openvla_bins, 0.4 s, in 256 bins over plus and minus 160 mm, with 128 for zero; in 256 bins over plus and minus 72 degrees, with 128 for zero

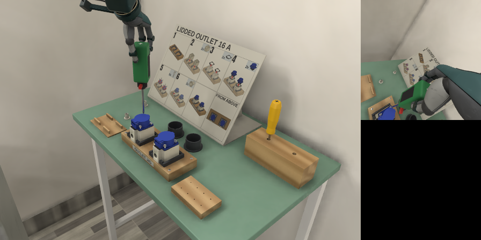R -112 -180 874, 0 85 53, 43 -48 76, 37, tips 11 20 124, 24 70 125, 7 76 125. Base. Camera 608, 1 -84 -54

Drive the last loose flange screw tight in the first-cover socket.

128 124 125 128 128 128 58 128 130 127 128 127 127 128 127 127 128 128 128
